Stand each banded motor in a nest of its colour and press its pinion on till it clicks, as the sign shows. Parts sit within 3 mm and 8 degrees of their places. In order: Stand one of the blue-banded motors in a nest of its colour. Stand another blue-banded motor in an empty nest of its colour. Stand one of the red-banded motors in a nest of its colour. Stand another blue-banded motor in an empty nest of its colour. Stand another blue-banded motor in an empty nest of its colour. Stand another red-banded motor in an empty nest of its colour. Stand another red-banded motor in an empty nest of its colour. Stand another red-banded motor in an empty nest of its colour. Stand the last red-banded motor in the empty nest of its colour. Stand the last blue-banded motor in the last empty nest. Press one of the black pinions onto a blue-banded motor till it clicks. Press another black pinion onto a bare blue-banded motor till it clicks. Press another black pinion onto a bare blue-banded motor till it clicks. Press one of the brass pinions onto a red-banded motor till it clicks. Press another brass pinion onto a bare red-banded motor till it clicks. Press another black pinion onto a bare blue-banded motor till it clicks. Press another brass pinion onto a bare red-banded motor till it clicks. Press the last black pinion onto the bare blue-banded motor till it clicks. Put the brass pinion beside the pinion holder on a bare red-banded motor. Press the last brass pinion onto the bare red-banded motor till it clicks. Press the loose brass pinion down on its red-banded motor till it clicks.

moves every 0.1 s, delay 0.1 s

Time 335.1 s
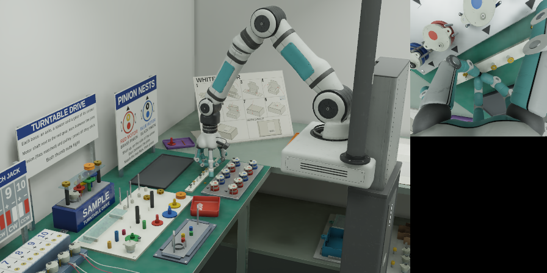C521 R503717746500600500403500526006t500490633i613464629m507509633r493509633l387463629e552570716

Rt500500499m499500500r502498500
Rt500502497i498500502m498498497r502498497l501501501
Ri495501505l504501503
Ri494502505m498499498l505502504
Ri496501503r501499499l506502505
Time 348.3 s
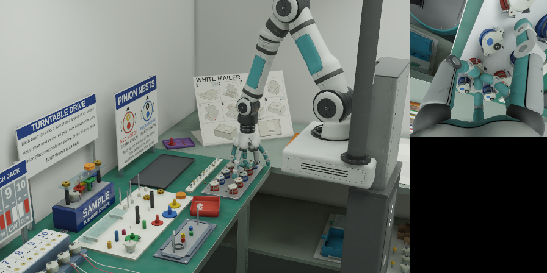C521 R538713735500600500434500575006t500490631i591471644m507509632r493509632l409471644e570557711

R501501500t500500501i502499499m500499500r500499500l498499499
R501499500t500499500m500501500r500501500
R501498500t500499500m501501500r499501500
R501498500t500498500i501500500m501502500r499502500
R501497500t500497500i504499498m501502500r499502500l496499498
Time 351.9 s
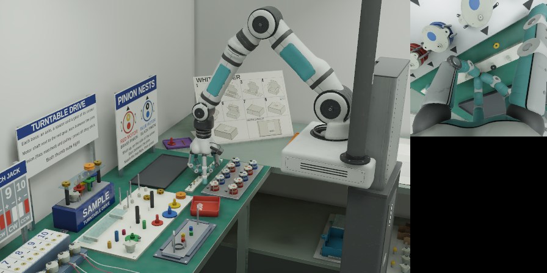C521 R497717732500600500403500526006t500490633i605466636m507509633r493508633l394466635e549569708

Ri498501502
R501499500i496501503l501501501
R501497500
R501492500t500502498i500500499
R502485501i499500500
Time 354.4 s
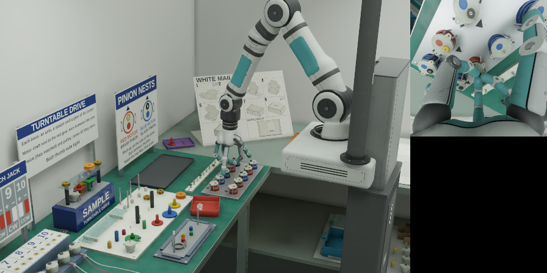C521 R522712742499600498419500558006t500490632i602466638m507509633r493509633l395466636e563561713

R501500500500502500500
R501500500500488501500
R501499500501482500500
R500500500502482499500
R500500500502489499500
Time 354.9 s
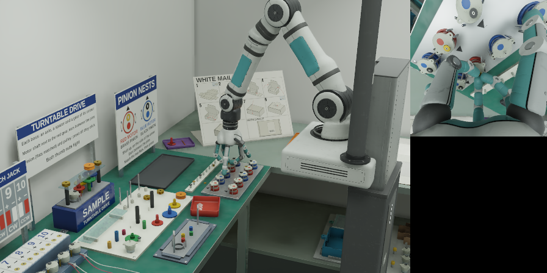C521 R522712742500600499411500545006t500490632i602466638m507509633r493509633l395466636e563561713

hold
hold
R501502500
R501504500t500504497m497497497r503497497
R501506500i497502503m497496497r503496497l502500501
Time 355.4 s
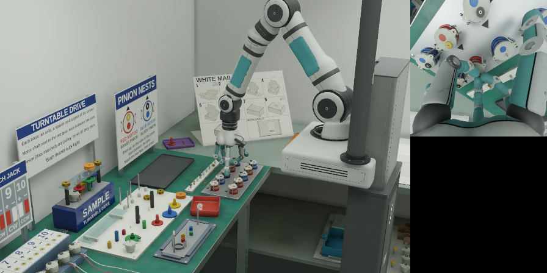C521 R522713742500600500409500542006t500490632i602466638m507509632r493509632l395466636e563561713

R501508500t500503498i497501502m497497498r503497498
Ri499501501
R502507499l502501501
hold
hold
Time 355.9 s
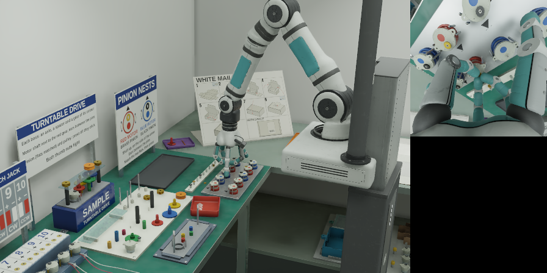C521 R522713742500600500409500542006t500489631i600468639m507509632r493508631l398467638e562562713

R502503500i501500499
R502501500t500502500m499499500r501499500
R501499500t500500499i499500500m500500499r500500499
R501498500t500499500i500500501m500501500r500501500
R501498500m501501500r499501500
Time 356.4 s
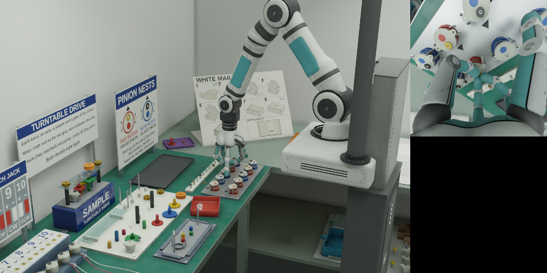C521 R522713742500600500409500542007t500489631i601468639m507509632r493508631l399467638e563561713

R501497500t500497500i501500499m501502500r499502500l498499499
R501493500t500496500i505498496m502503500r498503500l494498495
R500489499500499500500t500496501i506498495r499503501l492497494
R492487494500497500500i510497492m501502501l492497494
R482488488500496500500l494498495
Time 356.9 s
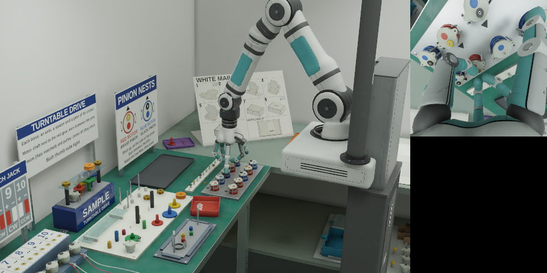C521 R521709741500600500409500540014t500485632i607465634m509512632r491512632l390464632e564559711

R470492481500495500500i506498495
R463497477500494500500r499501500
R460500475500494500500l497499497
R461500475500494501500
R467505479500494501500
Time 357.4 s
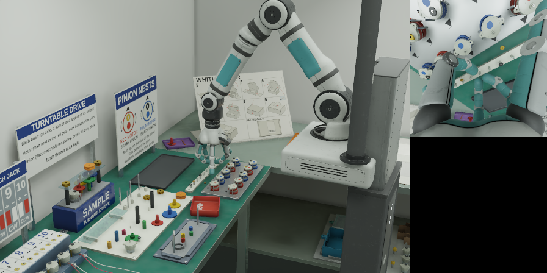C521 R501707729500600501405500531016t500484632i613464629m509512632r491513632l390464631e556562704

R475511484499495500500
R487517492499497500500l497499497
R496520497
R501517500
R501510500500500501500
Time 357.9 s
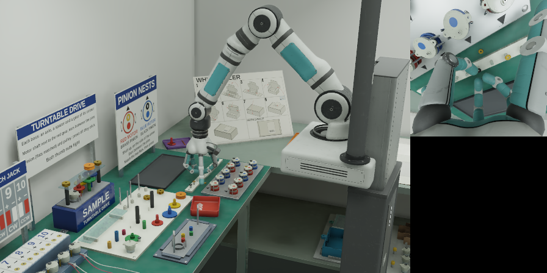C521 R494716724501600500403501526016t500484632i613464629m509512632r490513632l388464630e548569704

R501503501
hold
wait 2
Rt500503500m498498500r502497500l499500499
R501500500t500505500m497496500r503496500
Rm497496500r503496500
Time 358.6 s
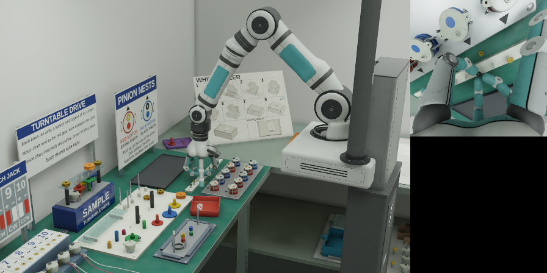C521 R494717724500600500403500526013t500486632i613464629m509511633r491512633l389464631e547569704

Rt500505500m497496500r503496500l498499498
Rt500505500m497496500r503496500
Rt500500499m499500499r501499499
Rt500501498i498500501m498499498r502498498l501500500
Ri497501503l503501502
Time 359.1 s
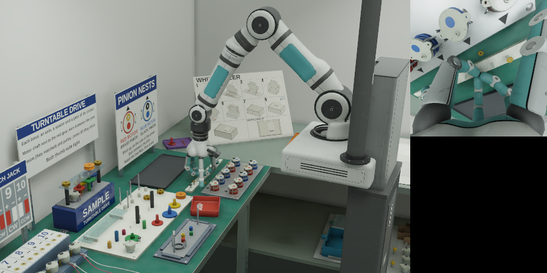C521 R494717724500600500403500526005t500490633i613464629m507508633r493508633l388464630e547569704

Ri496501503l503501503
Ri494502505r501499499l501500501
hold
Ri495502504
Ri496502503l501500500
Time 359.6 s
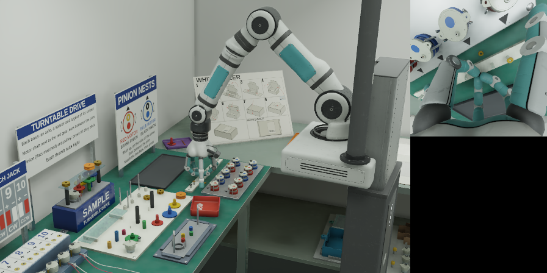C521 R494717724500600500403500526006t500489632i606466635m507508633r493508633l393465634e547569704

R501496500
R501490500
R504482501500499500500t500502499i499500501l504502503
R510474502500497500500
R522476503500494500500
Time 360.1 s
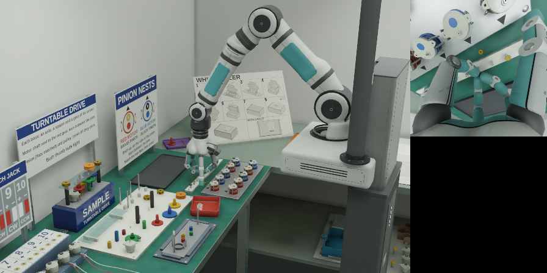C521 R495712724500600500403500525006t500490632i603467638m507508633r493508633l396466636e552565703

R537485505501492499500r502499498
R544496506501491499500
R542501506501491499500
R531506505501492499500
R517512503501494499500
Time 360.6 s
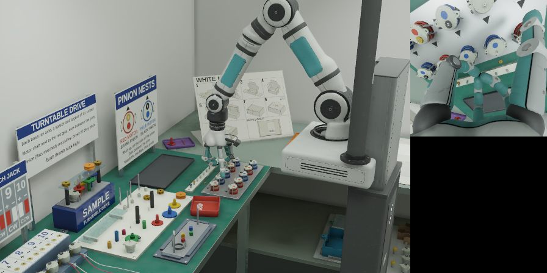C521 R514707727501600502401501510006t500490632i602467638m507508633r493509633l398467638e562558703

R507513501
R503509500500499500500
R501504500500503501500
R501501500500510501500
R501500500500516501500
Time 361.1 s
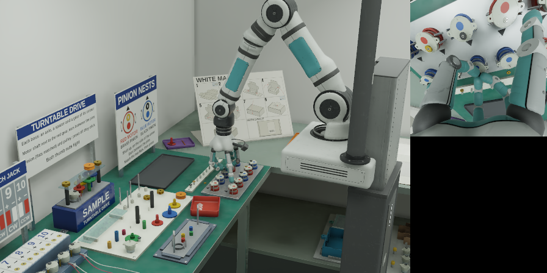C521 R516712728501600502400501510006t500490632i602467638m507508633r493509633l398467638e560560705

R501500500498517501500
R501500501498517501500
R501500501499517501500
R501499500499517501500r502498499
R501499500498517501500
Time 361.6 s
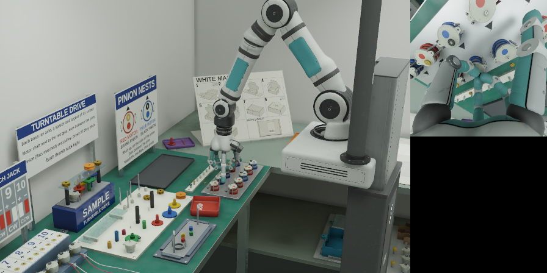C521 R516712728500600500408500540006t500490632i602467638m507508633r493509633l398467638e560560706

R501500500498517501500
R501500500498517501500
R501500500499509500500
R501500500500495500500
R501500500501485500500
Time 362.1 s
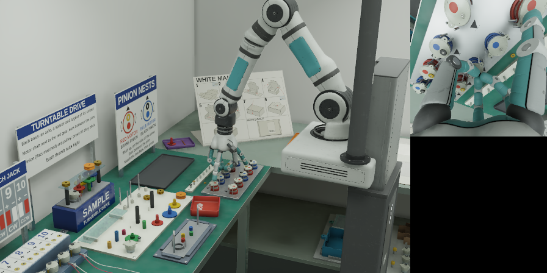C521 R516712728499600498420500560006t500490632i602467638m507508633r493509633l398467638e560560706

R501500500502482499500
R501500500502486499500
hold
hold
R501502500t500503498m498498498r503498498
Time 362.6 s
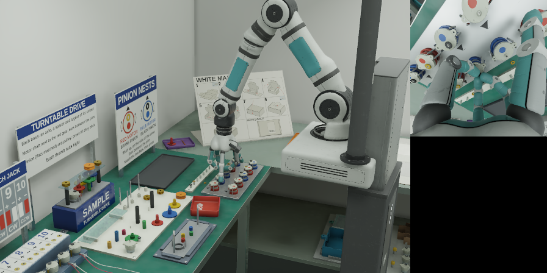C521 R516712728500600500409500542006t500490632i602467638m507508633r493508633l398467638e560560706

R501505500t500505496i499500500m497496496r504496496l502500501
R502507500i497501502m496496496l506502503
R502508500i496501503l507502504
Rt500506497i494502504m496495497
Rt500507496m495495496r505495496l504501503
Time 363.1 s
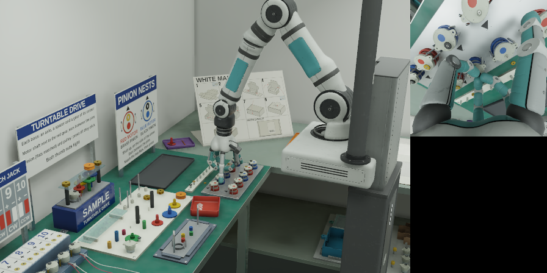C521 R516713728500600500409500542006t500490631i599468640m507508632r493509631l404469641e559561706

Ri497501502l505501503
Ri497501501l505502503
Rt500505497m496496497r504496497l503501501
R501504500t500502499i500500499m499498499r501498499l499500499
R501501500t500499500i502499499m500500501r500500501l496499498
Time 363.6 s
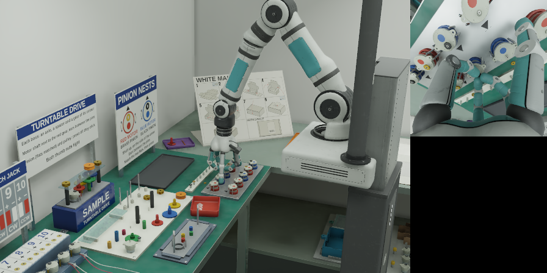C521 R516713728500600500409500542006t500489631i593470643m507508632r493509631l409470644e559561706

R502499500m500501500r500501500
R502498500t500499500m501501500r499501500l498499499
R501497500t500498500m501502500r499502500
R501496500t500497500i507498496m502503500r499503500l492497495
R501493500500499500500t500497501i512496492m502503501r499503501l488496492
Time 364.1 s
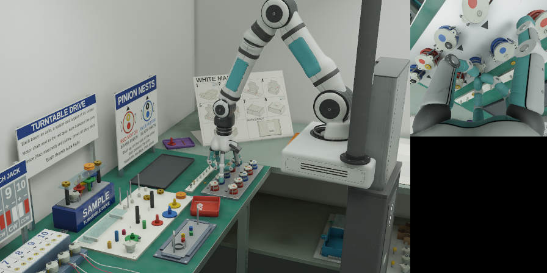C521 R516712728500600500409500542010t500487631i597468641m508510632r492510632l404469642e560560706

R500489499t500497501i512496491l488496491
R491487495l490497492
R481488489500499500500t500499501i504499496l493498494
R470493482i506498495m500501500
R463497476500499500500l497499498
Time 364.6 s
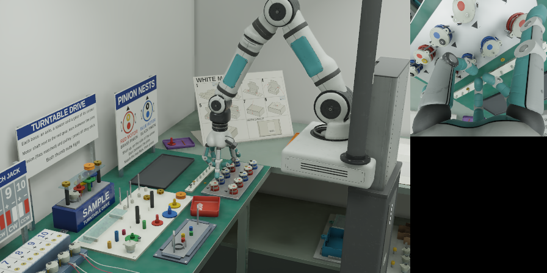C521 R509707723500600500408500540015t500484633i607465635m509512632r491512632l390464631e560559702

R460499474500498500500
R461500476l499500499
R467505480500499501500i503499497
R475511484500499501500
R487517491
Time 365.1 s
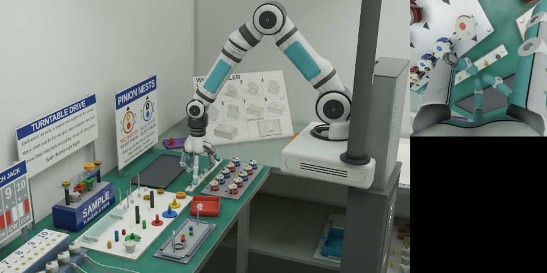C521 R490709711501600501408500538015t500484633i611464631m509513632r491512632l388464630e549565696

R496520497
R500516500
R501510501
R501504501
hold
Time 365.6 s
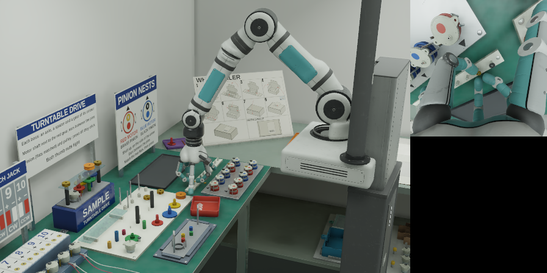C521 R488717710500600500407500538015t500484633i611464631m509513632r491512632l388464629e544570697

hold
Rt500502500m499499500r501499500
R502499500t500505500m497496500r503496500
Rt500505500
Rt500505500m497496500r503496500
Rt500505500m497496500r503496500
Rt500501500m498498500r502498500
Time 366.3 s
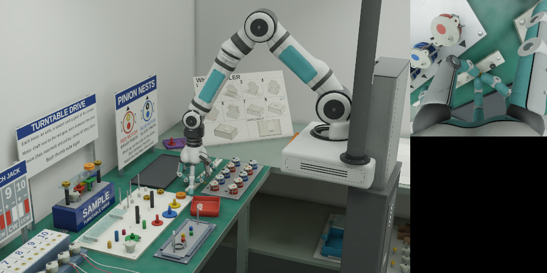C521 R489717710500600500407500538006t500490633i611464631m507509633r493509633l388464629e545570697

Rt500502498i501500499m498499498r502499498l501500501
Ri499501501r502499497l502501502
Ri498501502l503501503
Ri498501502l504501504
Ri498500501l505501504
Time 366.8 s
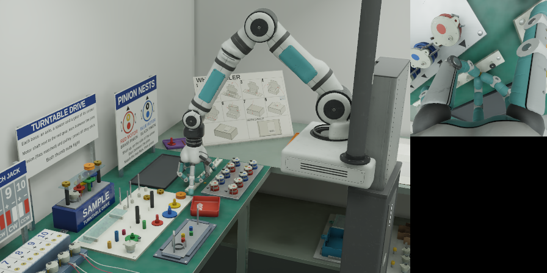C521 R489717710500600500407500538006t500490633i608465633m507509633r493509633l390464631e545570697

Rl506502505
Rl506502504
R501499500i496501503l505502503
R501494500
R502488500
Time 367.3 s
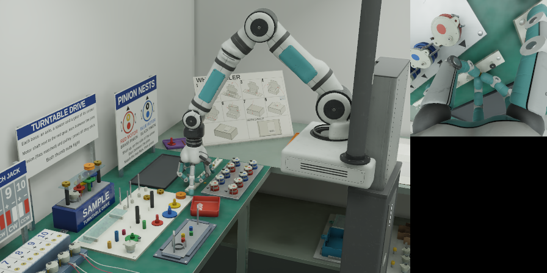C521 R489717710500600500407500538006t500490633i605466636m507509633r493509633l398467637e545569697

R505479500500499500500i497501502l500500501
R510474500500498500500
R524479499500496500500
R539489497500495500500
R548496496501494500500
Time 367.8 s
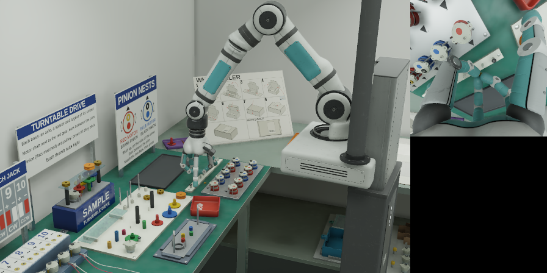C521 R496707709500600501406500534006t500490633i601467638m507509633r493509633l398467638e555561695

R551498496501494500500
R550499496501494499500
R548500497501494499500
R540503497500494499500
R532506498500495500500
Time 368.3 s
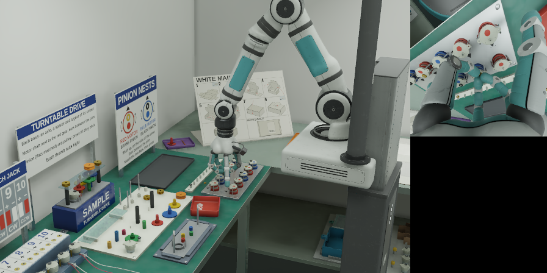C521 R521707708500600502403500523006t500490633i601467638m507509633r493509633l398467638e567554694

R519509499500497500500
R508511500500498499500
R502510500
R501506500500501500500
R501502500499507501500
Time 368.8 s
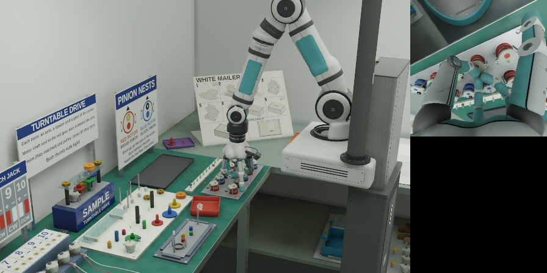C521 R528712707501600502402501519006t500490633i601467638m507509633r493509633l398467638e564555695

R501501501498513501500
R501501501498517501500
R501500500499517500500
R501499500500517500500
R501500500500517500500
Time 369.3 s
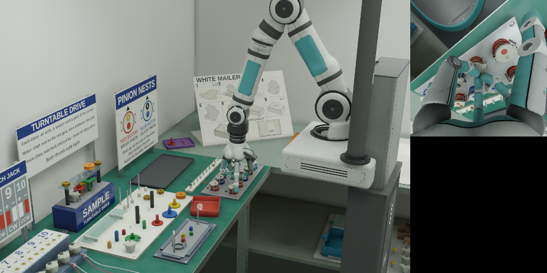C521 R528712707500600500409500543006t500490632i601467638m507509633r493509633l398467638e564555696

R501500500500517500500
R501500501500517500500
R501500501500517501500
R501499500500516501500
R501499500500510500500
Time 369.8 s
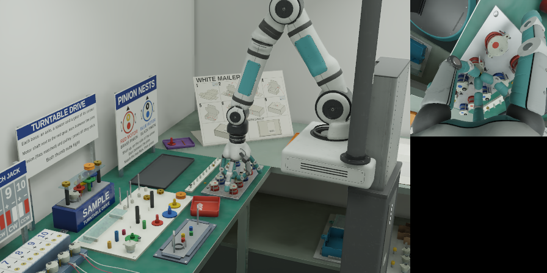C521 R528712707500600500427500569006t500490632i601467638m507509633r493509633l398467638e564555696

hold
hold
R501502501
R501505501t500503497m497497497r503497497
R501507500t500504497i497501502m497496497r503496497l502500501
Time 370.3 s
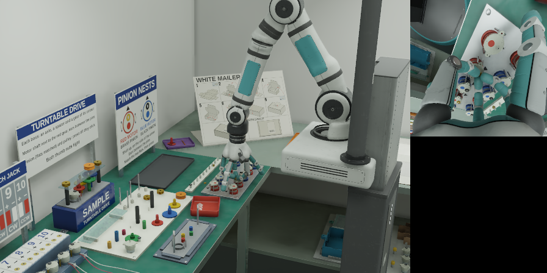C521 R528712707500600500431500573006t500490632i601467638m507509632r493509632l398467638e564555696

R501508500t500503498i498501501m498497498r502497498
Ri499501501l501500500
Ri501500499
R502506500
hold
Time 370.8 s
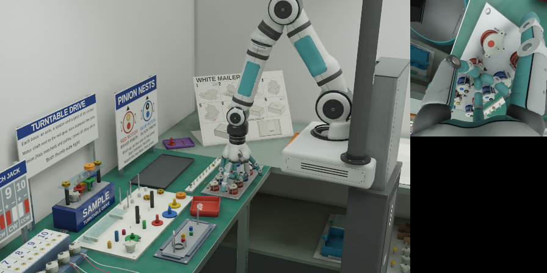C521 R527713707500600500431500573006t500490631i600468639m507509631r493508631l400467639e563556696

Rt500503499m498498499r502498499l499500500
R502503500t500501500m499499500r501499500
R502500500t500499500i500500501m500500501r500501500l501500500
R501499500m500501500
R501498500t500498500m501501500r499501500
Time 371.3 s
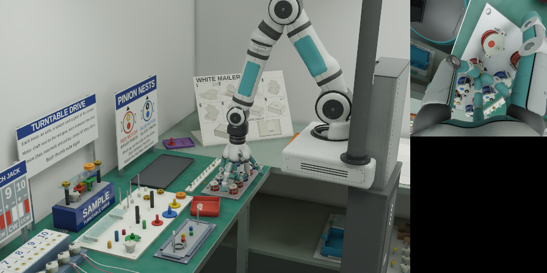C521 R528713707500600500431500573007t500489631i601467639m507509632r493509632l400467639e563556696

R501497500m501502500r499501500
R502496501t500497501i505498496r498503501l494498496
R501492501t500497501i507498494m501502501l493498495
R498487500500499500500t500497501i508497494l492498495
R485487498500494500500i508497493l494498495
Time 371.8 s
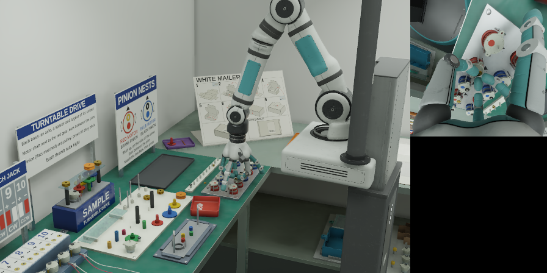C521 R527710707500600500431500573013t500486632i605466636m509511632r491512632l396466635e566554695

R470490498500490500500i506498495r500501500l494498496
R456494497500487500500l495499496
R448498496500486500500m500501500
R445500495500486500500i501500499
R446500495499486501500
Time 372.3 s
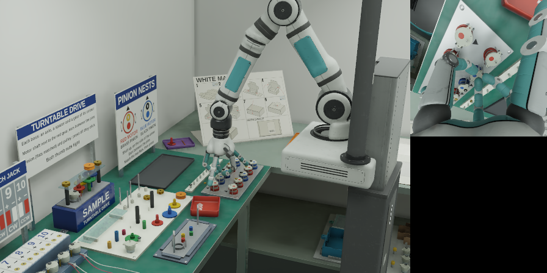C521 R507707705501600501418500557015t500484632i612463630m509512632r491513632l387464629e557559693

R452502496499486501500
R460506497500487501500
R475515498500491501500
R489522499500495501500
R498520500
